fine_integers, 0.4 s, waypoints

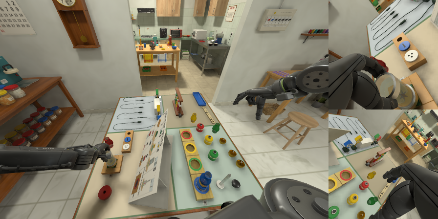R 331 -453 405, 0 0 -100, 100 0 0, 81, tips 13 -10 103, 20 89 104, 5 90 105, -9 35 74, -19 39 79. L 512 157 119, 0 -2 -100, -99 10 0, 40, tips 13 -12 104, 20 -65 105, 5 -64 105, -8 -36 47, -18 -36 42. Base. Camera 132 -31 686, 72 -27 -65, -35 -94 0
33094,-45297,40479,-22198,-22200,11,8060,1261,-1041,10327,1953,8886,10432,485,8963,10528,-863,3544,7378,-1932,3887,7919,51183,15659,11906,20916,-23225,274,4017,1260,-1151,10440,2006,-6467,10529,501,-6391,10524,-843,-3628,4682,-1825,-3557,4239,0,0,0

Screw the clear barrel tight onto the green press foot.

33105,-45293,40475,-22199,-22202,9,8060,1252,-1034,10329,1925,8900,10427,551,8963,10528,-834,3369,5603,-1794,3328,5076,51185,15663,11912,20814,-23301,268,3449,1213,-1238,10439,2004,-6420,10528,500,-6345,10524,-859,-3610,4667,-1792,-3558,4231,-18,4,-1
